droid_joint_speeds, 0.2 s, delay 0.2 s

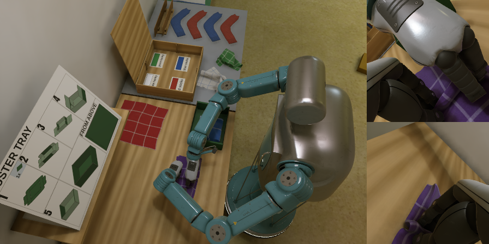R joints 76 -5 -90 70 76 -47 -15, 436 183 16, 0 1 -100, 5 100 1, 10, tips 14 30 125, 21 54 126, 4 57 125. L joints 60 40 -57 81 95 -72 -66, 509 179 17, 0 -3 -100, 4 100 -3, 5, tips 15 -31 125, 22 -50 126, 4 -52 126. Torso joints 252. Base. Camera 362 618 1256, 13 -50 -85, -97 -25 0

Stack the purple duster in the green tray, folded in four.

[0.00, 0.00, 0.00, 0.00, 0.00, 0.00, 0.00, 1.00, -0.004, -0.017, 0.001, 0.000, 0.000, 0.000, 0.000, -0.014, 0.001, 0.00, 0.00, 0.00, 0.00, 0.00, 0.00, 0.00, 1.00, 0.010, -0.109, -0.041, -0.009, 0.063, -0.032, 0.005, 0.039, -0.019, 0.000, 0.000, 0.000, 0.00]
